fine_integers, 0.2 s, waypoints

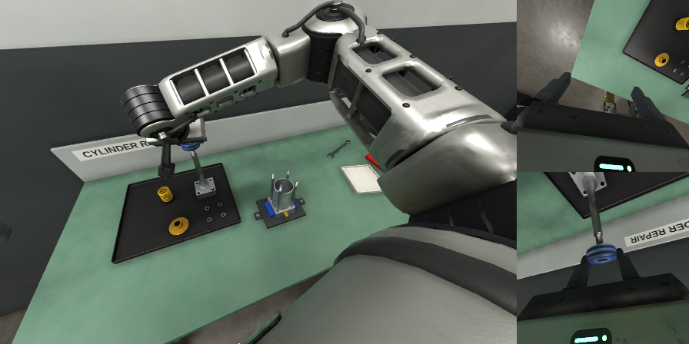R 535 -101 212, 65 -27 -71, 38 92 0, 47. L 395 257 253, 0 0 -100, 0 -100 0, 110. Base. Head -33 45. Camera 108 -44 478, 59 -39 -71, -54 -84 0
53522,-10061,21153,4573,23206,-1928,4677,39490,25680,25277,31413,11,3,11000,0,0,0,-5753,7838

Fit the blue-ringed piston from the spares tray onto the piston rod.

53524,-10060,20733,4571,23203,-1924,3677,39486,25681,25278,31413,10,3,11000,-3,-1,1,-5735,7837
